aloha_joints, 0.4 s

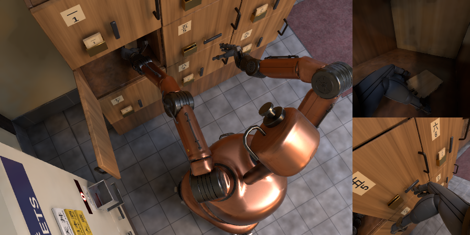R joints -6 7 -3 137 27 -19 51, 484 -141 219, 59 68 -43, 54 -73 -41, 81, tips 13 -10 103, 18 89 104, 3 90 105, -11 90 102. L joints -14 85 -45 45 20 4 70, 799 145 12, 57 -43 -70, -59 -80 1, 56, tips 13 7 104, 12 -86 105, 5 -37 62, -9 -34 55. Torso joints 24. Camera -31 324 1471, 27 -13 -95, -48 -88 -1
[-0.252, 1.482, -0.790, 0.785, 0.351, 0.064, 1.224, 0.70, 0.013, 0.007, 0.104, 0.012, -0.086, 0.105, 0.005, -0.037, 0.062, -0.009, -0.034, 0.055, -0.103, 0.120, -0.047, 2.392, 0.466, -0.335, 0.891, 1.00, 0.013, -0.010, 0.103, 0.018, 0.089, 0.104, 0.003, 0.090, 0.105, -0.011, 0.090, 0.102, 0.024]

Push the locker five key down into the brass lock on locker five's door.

[-0.248, 1.501, -0.806, 0.766, 0.358, 0.071, 1.233, 0.70, 0.013, 0.007, 0.105, 0.012, -0.086, 0.105, 0.005, -0.037, 0.062, -0.009, -0.034, 0.055, -0.104, 0.121, -0.047, 2.391, 0.467, -0.335, 0.891, 1.00, 0.013, -0.010, 0.103, 0.018, 0.089, 0.104, 0.003, 0.090, 0.105, -0.011, 0.090, 0.102, 0.024]
